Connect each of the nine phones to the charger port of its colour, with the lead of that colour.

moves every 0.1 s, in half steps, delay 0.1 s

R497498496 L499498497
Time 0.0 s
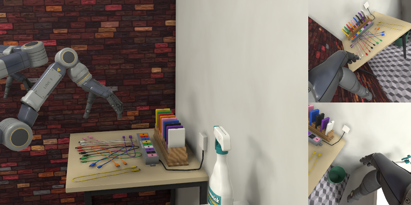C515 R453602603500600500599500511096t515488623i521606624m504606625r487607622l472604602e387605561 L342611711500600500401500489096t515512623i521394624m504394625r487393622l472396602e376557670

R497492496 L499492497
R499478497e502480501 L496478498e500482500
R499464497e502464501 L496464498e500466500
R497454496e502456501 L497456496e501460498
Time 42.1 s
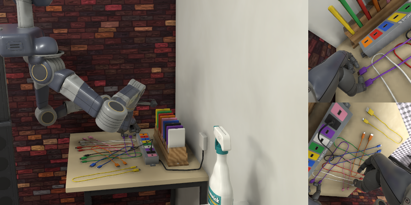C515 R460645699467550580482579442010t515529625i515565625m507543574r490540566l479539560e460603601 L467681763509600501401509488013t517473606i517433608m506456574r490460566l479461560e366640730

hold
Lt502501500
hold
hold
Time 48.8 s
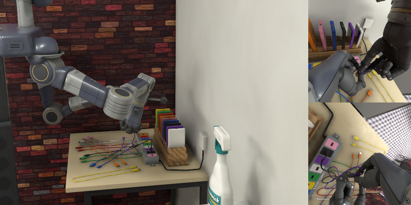C515 R472645684469573562482559421000t515538625i517556627m507544572r490540563l479539557e467592603 L472649686493564424402481493005t518467607i518441608m507455563r490457556l478458551e376639732

Rm500500497
Rm500500497r500500497 Lt500495497i501506497
Rm500500497r500500497l500500498 Lt500499499i500501499
L496498503t500501500i500499500
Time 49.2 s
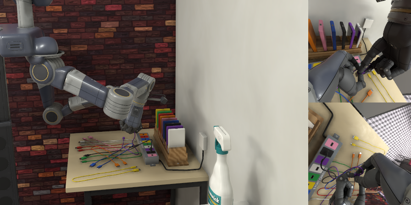C515 R472645684470573562482559421000t515539625i518556627m507544568r491540560l480539555e467592603 L472649686493564424402481493005t518467607i518441608m507455563r490457556l478458551e376639732

R498498499m500500497r499501498l500501498 L497496507t500503500i500498500
R499494497 L499492517t500505501i500497500
R502488492 L501482531t500506500i499493500m500500501r500501501l500500501
R503486490501496498500m500501498r500501499l500501499 L497480539503500499500t498512500i498486499m500501505r500502504l501502503
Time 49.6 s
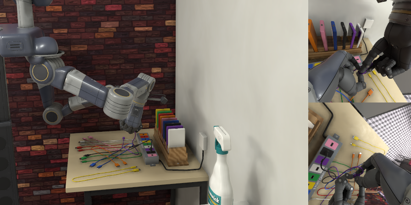C515 R472644684470573562482559421000t514539625i518556627m507544565r490540558l479540552e467592603 L471648688493564424402481494008t518470607i518439608m507455563r490457556l478458551e376639732

R503492493500486496500 L491490533515498501500t497516506i497480506m500501506r500501503l500501503
R505500498500474491500e509482509 L482504524530498501500t498518514i498477517m500500506r500502506l501502505
R513506506500460487500r500501499l500501499 L469526518547500500500t501516516i499486516m500500506r500501504l500501503
R517508515499448484500 L457544515557500501500t500510511m500500505r500500504
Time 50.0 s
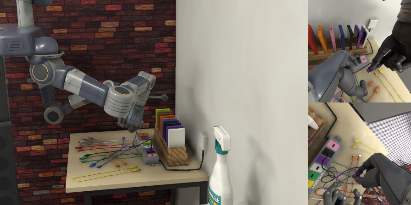C515 R473643683466574558492560420000t514539625i518556627m507545563r490541557l479541552e467589602 L470647695493572431402482490035t516487613i515417617m507456568r490458560l478460555e376639733

R517510519498444481500 L452552512562498501500t500505505i500498502m500500504r500500503l500500502
R518510522496446480500r499502499e519474544 L453554511562498501500t499502501i500498500
R517510524494448480500e518472546 L455554510562498501500t500501500r500500502
R517510524492448479500e513476546 L461548508560498500500t499501500r500500502l501500502
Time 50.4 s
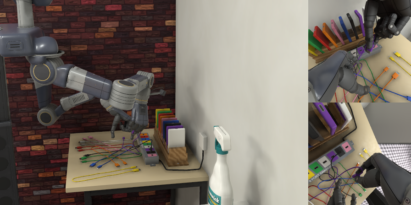C515 R477645686456580541532557424000t514539625i518556627m507545563r490542556l478542551e471585611 L461659699493595469402487482050t516497625i515409626m507456574r490459564l478461558e369640729

R517510524492448479500e511478543 L471534504549500499500
R517508524491448478500 L484520501536500499500r500501501
R516508523489448477500 L493508501
R516508523487448476500 L497500501
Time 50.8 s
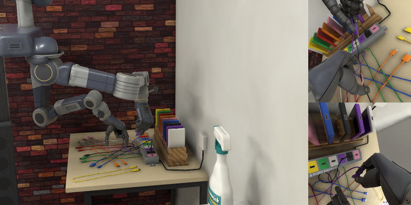C515 R482648690457588518567545441000t514539625i518556627m507545563r490543555l478542551e474579620 L454667702493600504403494478051t515498625i515409625m506456574r490459566l479461560e366640728

R514510522486450478500
R514510522484450477500e502480543
R514512518483450474500e501478545
R512516517482452473500e499482539
